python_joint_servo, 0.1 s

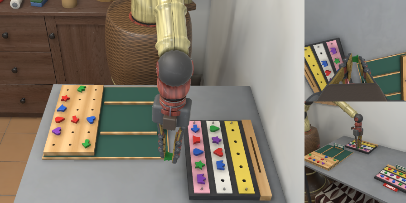R joints 16 40 22 60 -1 58 15, 737 -209 95, -1 -1 -100, -52 -86 1, 21. Torso joints 268. Base. Camera 1393 -511 871, -72 28 -64, 35 94 1
arm.servo_j([0.285, 0.697, 0.376, 1.054, -0.009, 1.017, 0.265])
arm.gripper.move(0.021)
torso.move(0.268)
base.move(0.000, 0.000, 0.000)

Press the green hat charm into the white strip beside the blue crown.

arm.servo_j([0.217, 0.764, 0.339, 0.981, 0.002, 1.060, 0.265])
arm.gripper.move(0.013)
